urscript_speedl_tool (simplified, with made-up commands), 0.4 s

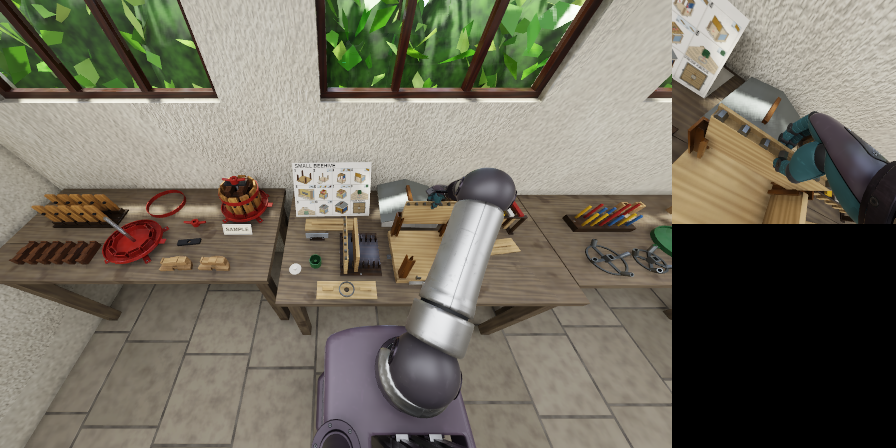R 428 736 683, 1 100 2, 0 -2 100, 11, tips 15 34 124, 23 59 125, 6 59 126, -10 43 56, -21 39 53. Base. Head 0 52. Camera 1760, 0 79 61, 100 0 0

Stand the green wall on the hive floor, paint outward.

speedl(in_tool([0.000, -0.004, 0.144, -0.01, 0.00, 0.00]), a=5)
rq_move(255)
set_thumb([0.000, 0.000, 0.000])
set_index([0.000, 0.000, 0.000])
set_middle([0.000, 0.000, 0.000])
set_ring([0.000, 0.000, 0.000])
set_little([0.000, 0.000, 0.000])
set_base([0.000, 0.000, 0.000])
set_head([0.00, 0.00])
